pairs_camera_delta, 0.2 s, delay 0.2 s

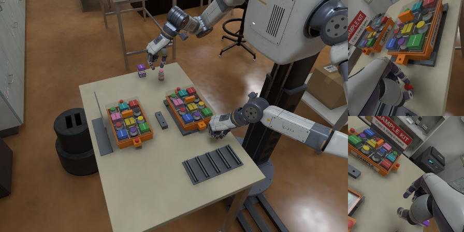R -75 -224 1054, -1 69 72, -92 28 -28, 13, tips 15 27 125, 15 67 125, 7 44 74, -10 41 66, -21 39 60. L 175 76 944, -1 69 72, 93 27 -25, 5, tips 15 -32 124, 16 -60 126, 6 -43 74, -10 -40 66, -21 -39 60. Base. Camera 761, 0 -69 -72

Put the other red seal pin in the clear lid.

R: position x=+0 y=+0 z=+0 grip=-1 thumb thumb_x=+0 thumb_y=+0 thumb_z=-1 index index_x=+0 index_y=+0 index_z=+0 middle middle_x=+0 middle_y=+0 middle_z=+0 ring ring_x=+0 ring_y=+0 ring_z=-1 little little_x=+0 little_y=+0 little_z=+0 | L: position x=+0 y=-11 z=-11 rotation rx=+0.0 ry=-0.5 rz=-0.5 grip=-5 thumb thumb_x=+1 thumb_y=-11 thumb_z=-3 index index_x=+2 index_y=+12 index_z=-4 middle middle_x=+0 middle_y=+0 middle_z=-3 ring ring_x=+0 ring_y=+0 ring_z=-3 little little_x=+0 little_y=+0 little_z=-3 | base forward=+0 left=+0 turn_left=+0.0
